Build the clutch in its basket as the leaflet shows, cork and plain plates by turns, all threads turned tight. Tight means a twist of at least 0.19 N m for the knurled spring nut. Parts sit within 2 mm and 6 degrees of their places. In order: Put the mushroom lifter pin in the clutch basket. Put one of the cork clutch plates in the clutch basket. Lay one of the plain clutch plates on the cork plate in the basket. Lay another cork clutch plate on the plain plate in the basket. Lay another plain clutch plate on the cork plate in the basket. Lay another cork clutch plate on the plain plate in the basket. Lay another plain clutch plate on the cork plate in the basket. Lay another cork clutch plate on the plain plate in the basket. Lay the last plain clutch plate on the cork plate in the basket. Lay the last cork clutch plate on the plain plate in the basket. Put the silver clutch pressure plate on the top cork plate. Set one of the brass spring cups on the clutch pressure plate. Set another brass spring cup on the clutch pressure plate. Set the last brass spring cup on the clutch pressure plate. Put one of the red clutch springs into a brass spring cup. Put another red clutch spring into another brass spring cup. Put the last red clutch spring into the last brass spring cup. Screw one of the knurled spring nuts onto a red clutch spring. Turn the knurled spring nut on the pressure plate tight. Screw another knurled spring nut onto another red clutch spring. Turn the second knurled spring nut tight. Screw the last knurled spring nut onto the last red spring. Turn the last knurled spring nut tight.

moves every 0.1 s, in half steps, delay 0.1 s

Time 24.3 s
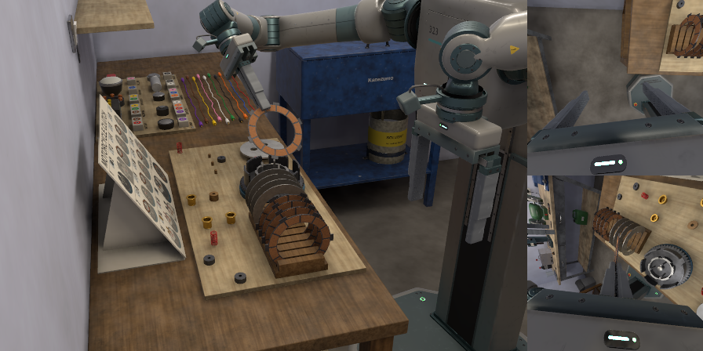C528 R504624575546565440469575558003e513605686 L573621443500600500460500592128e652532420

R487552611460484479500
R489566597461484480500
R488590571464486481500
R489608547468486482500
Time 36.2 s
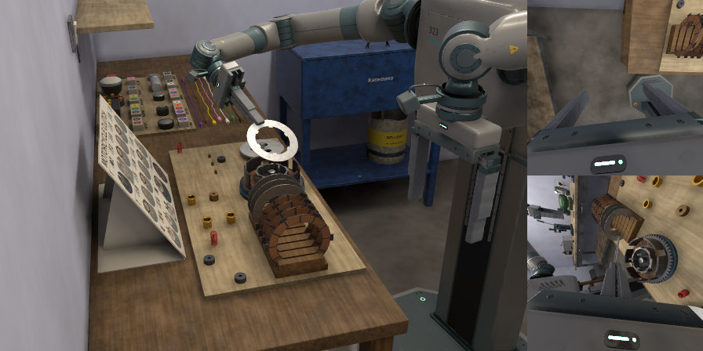C528 R501644593559544432475590536001e523611696 L573621443500600500460500592128e652532420

R493574511474490487500
R495554504482492491500
R498530501
R503512500496498498500
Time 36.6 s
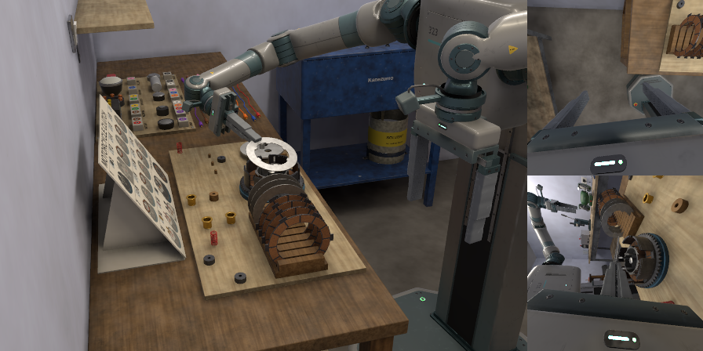C528 R499656595566529430481596521001e522620691 L573621443500600500460500592128e652532420

hold
R503498500
hold
hold
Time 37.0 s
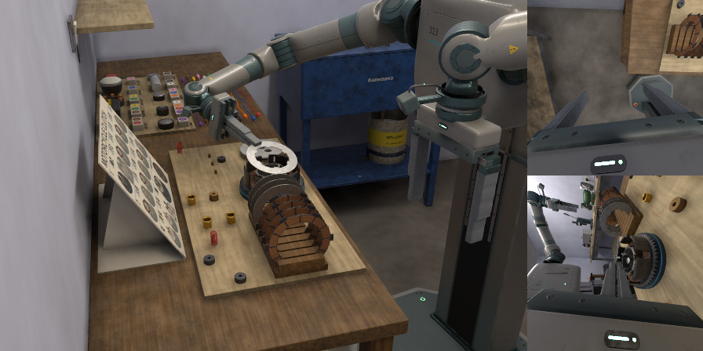C528 R499657595566528430481596520001e522620690 L573621443500600500460500592128e652532420

hold
hold
R503496497
hold
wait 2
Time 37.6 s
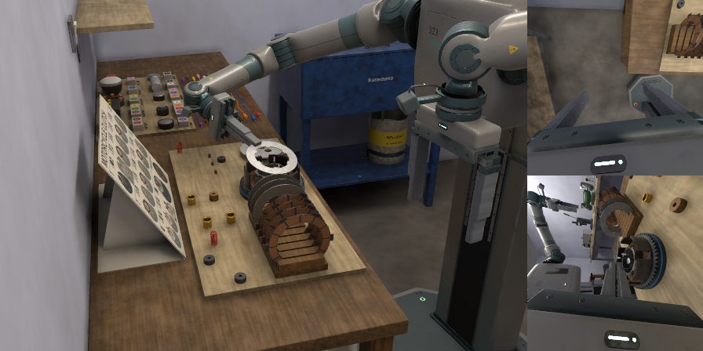C528 R499657594566528430481596520001e522620690 L573621443500600500460500592128e652532420

hold
R503506500
R503512500
R503520500
R503524500
R503526500
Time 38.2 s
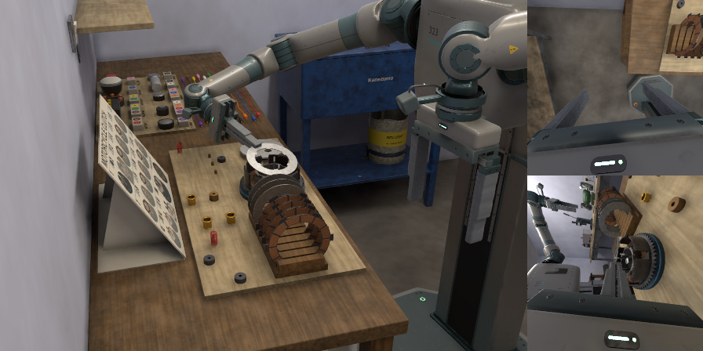C528 R499660594566528430481596520001e522621690 L573621443500600500460500592128e652532420

R503526500
R503522500
R503518500
R503512500
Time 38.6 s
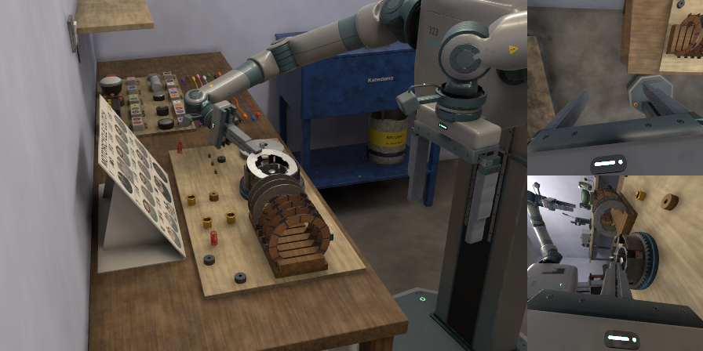C528 R499664594566528430481596520001e522623689 L573621443500600500460500592128e652532420

R502506499500500500510
R500500500500500500507
R501498502
hold
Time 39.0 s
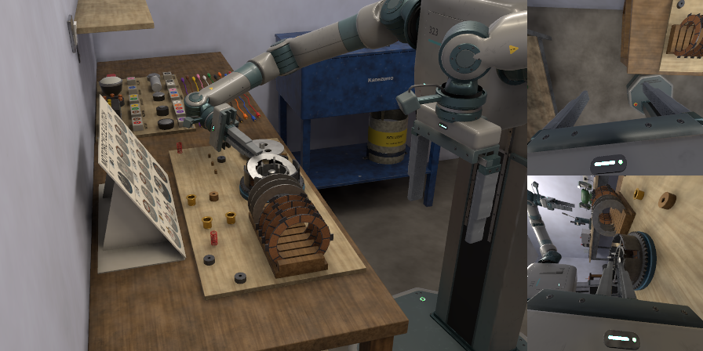C528 R499665594566528430481596520007e522624688 L573621443500600500460500592128e652532420

hold
hold
hold
R494494508
R487490516
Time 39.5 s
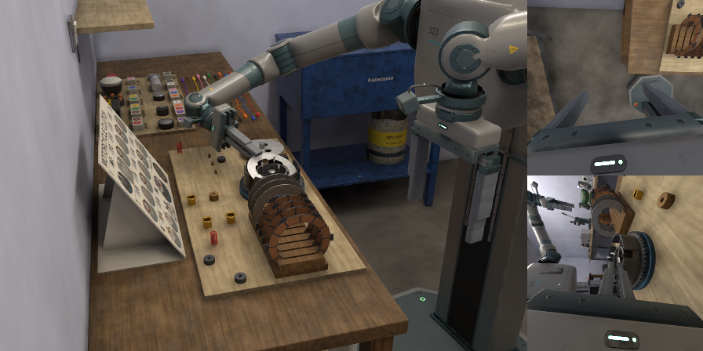C528 R499665594566528430481596520007e522624688 L573621443500600500460500592128e652532420

R479474522
R479458522
R484430508505502503500
R496412488511504507500
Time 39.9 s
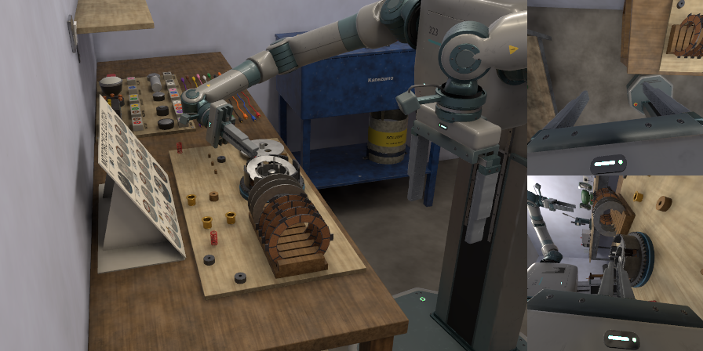C528 R496661597566528430481596520007e521621689 L573621443500600500460500592128e652532420

R507416455521508514500
R517438429531512519509e487444513
R523462411538516521500
R525476407540518521500
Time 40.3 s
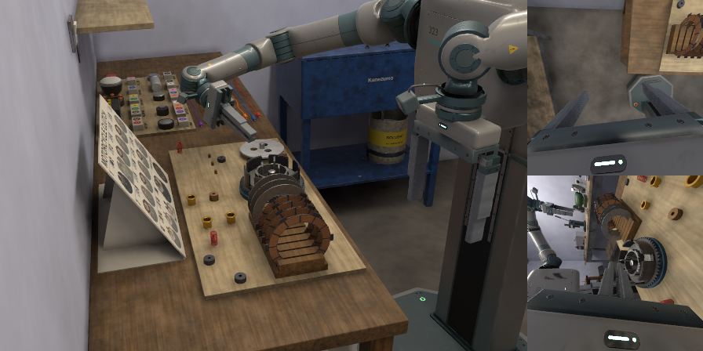C528 R497649590560542432475591533016e520612692 L573621443500600500460500592128e652532420

R524484406540518521500
R524484406540518524500
R524484406540516524500
R525482407540516524500
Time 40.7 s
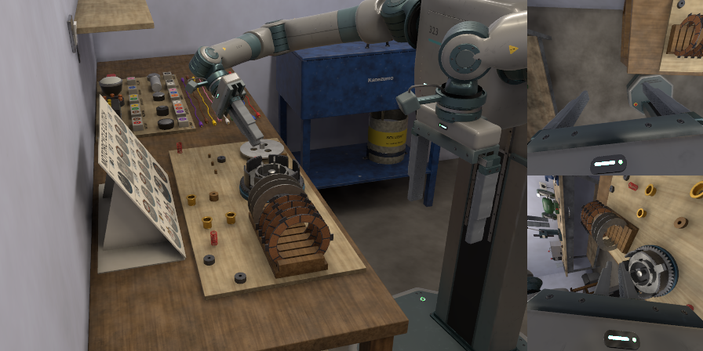C528 R500647575547564439469577556016e513607686 L573622443500600500460500592128e652532420

R525484407540516521500
R524484409539518522500
R523482411540518524500
R523480411540518524500
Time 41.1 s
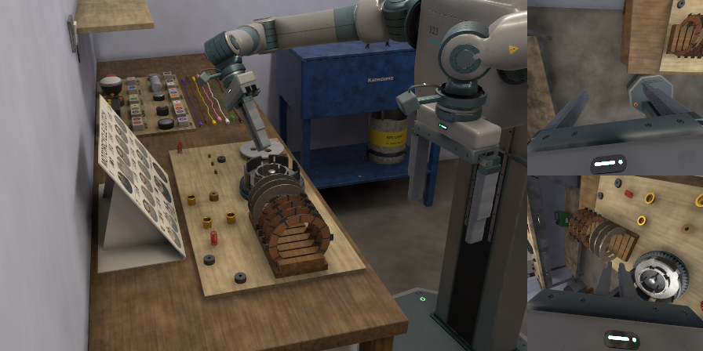C528 R504644559533581452466558575016e503602670 L573622443500600500460500592128e652532420

R525480413542518523500
R523480411542518523500
R525480413542516523500
R526480412540516524500e468430315
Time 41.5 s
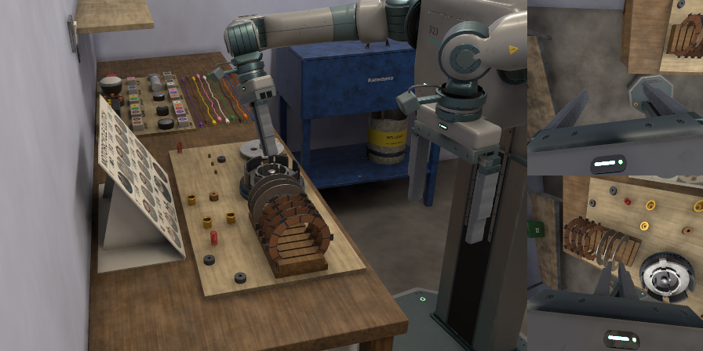C528 R508642545518594471468534589016e493593644 L573622442500600500460500592128e652532420

R528486408540516524500
R529496402539516522500
R530516401531514519500
R528534408523510512500
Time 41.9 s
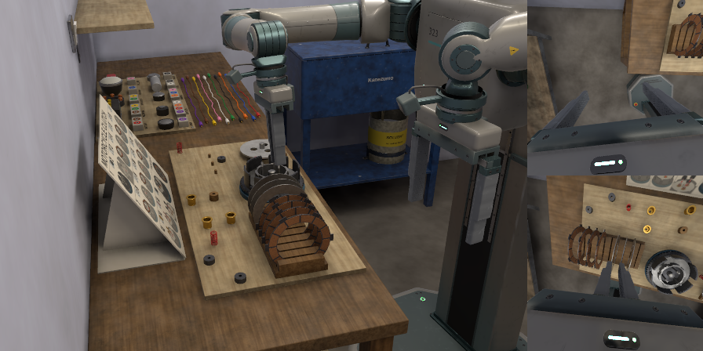C528 R512640529505600492474509596016e491583613 L573622442500600500460500592128e653532420

R523542430
R516536453505502503500
R509522477
hold
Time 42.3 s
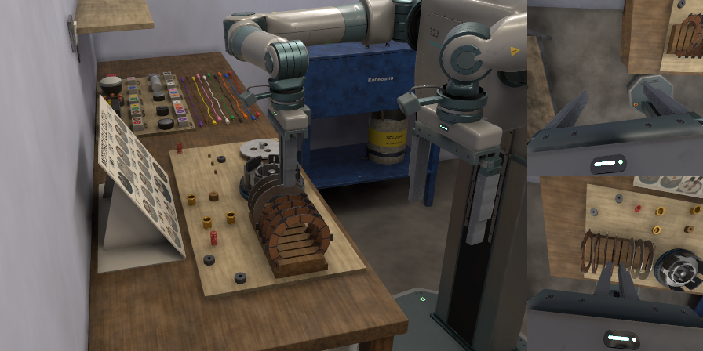C528 R515646517500600501477500597016e494585599 L573622442500600500460500592128e652532420

hold
hold
hold
hold
hold
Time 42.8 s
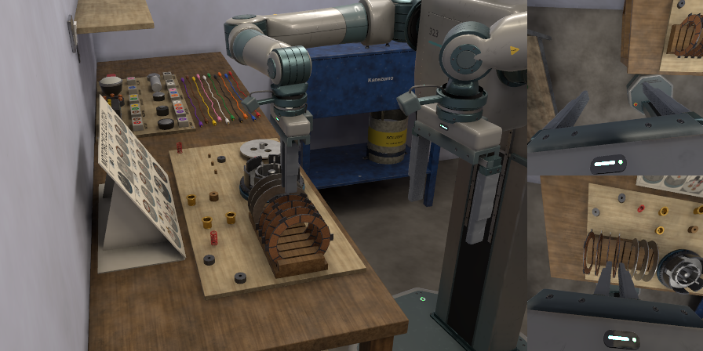C528 R516647516500600500477500597016e494585598 L573622442500600500460500592128e653532420

R499498506
hold
hold
R501498504
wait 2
R503506503
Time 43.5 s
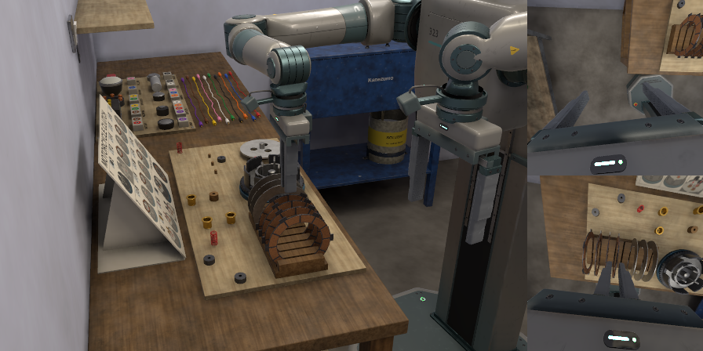C528 R515647517500600500477500597016e494585599 L573622442500600500460500592128e653532420

R503514503
R503526503
R501532502
R501534502
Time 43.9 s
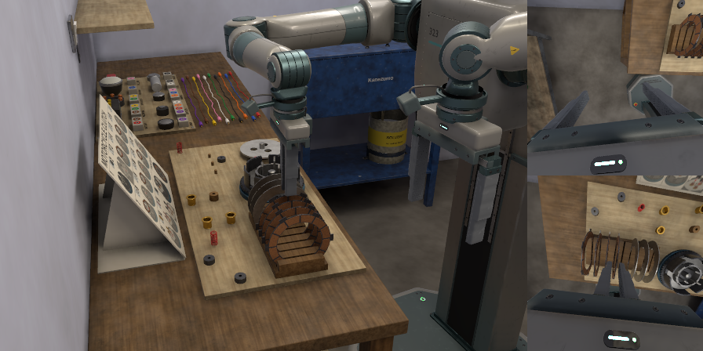C528 R516651517500600500477500597016e494587599 L573622442500600500460500592128e653532420

R501528502
R503518503
hold
hold
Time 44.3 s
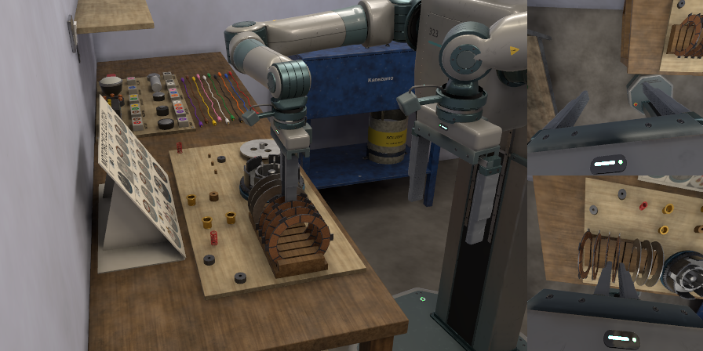C528 R516655516500600500477500597016e494590599 L573622442500600500460500592128e653532420

hold
R500498503498500501484
hold
hold
hold
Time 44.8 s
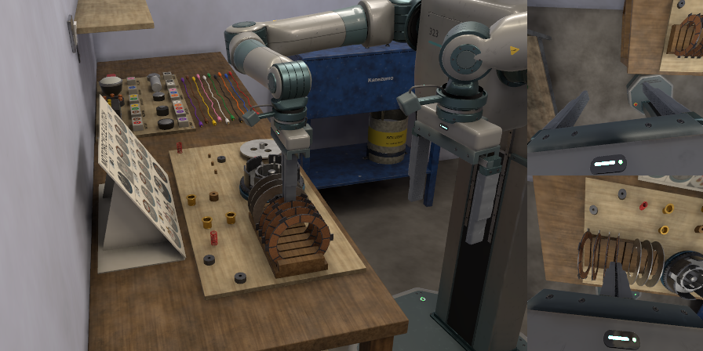C528 R516655517500600500477500597003e494590599 L573622442500600500460500592128e653532420

hold
R501498502500500500500
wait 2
R503486503
R501470504
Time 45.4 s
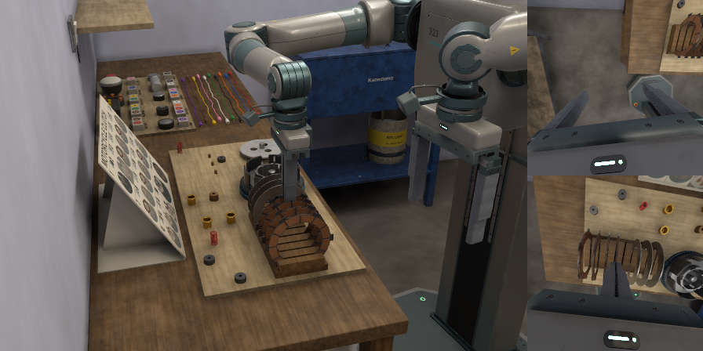C528 R516654516500600500477500597003e494590599 L573622442500600500460500592128e653532420

R501446504
R499424506496498498500
R496404514489496493500
R489390524480492488500
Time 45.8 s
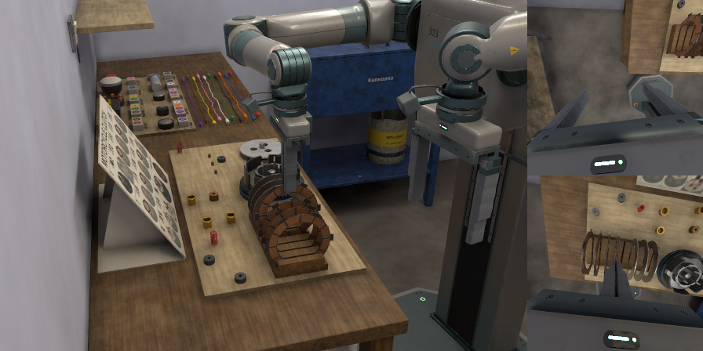C528 R515644517501600498476502597003e494584600 L573622442500600500460500592128e653532420

R482378535470488483500
R478374543464486481500
R476380556460484479500
R476398569460484479500
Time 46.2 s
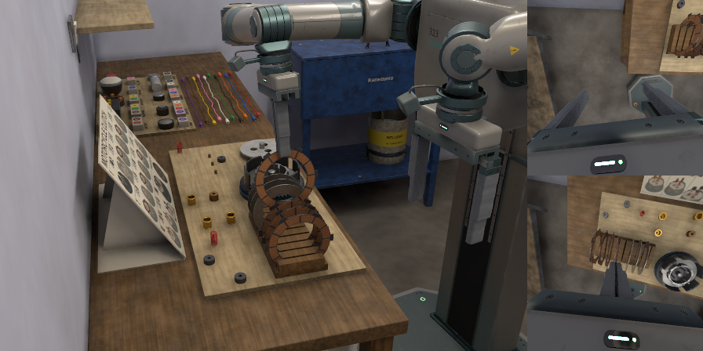C528 R512624523511597480470522593003e491580618 L573622443500600500460500592128e653532420

R478438593461484478500
R481474613462486479500
R482504630464486478500
R483516635462486479500
